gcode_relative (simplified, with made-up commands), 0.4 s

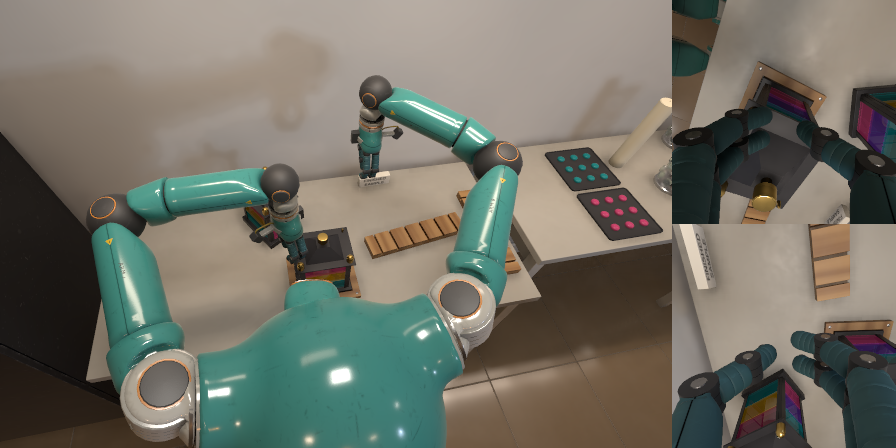R 505 -245 245, 0 1 -100, -100 8 0, 12, tips 0 -15 145, 12 14 146, -12 14 146. L 329 2 212, 2 -1 -100, 95 32 2, 21, tips 0 19 145, 12 -18 146, -12 -19 147. Base. Camera -148 50 953, 56 -19 -80, -28 -96 3

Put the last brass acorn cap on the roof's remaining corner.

T1 G91 G1 X0.0 Y0.0 Z0.0 A0.0 B0.0 C0.0 S12.2
T2 G91 G1 X74.8 Y47.9 Z-30.8 A-2.4 B-1.9 C11.6 S24.4
T2 M100 (thumb) 0.0 1.2 1.1
T2 M100 (index) 0.0 -1.0 0.5
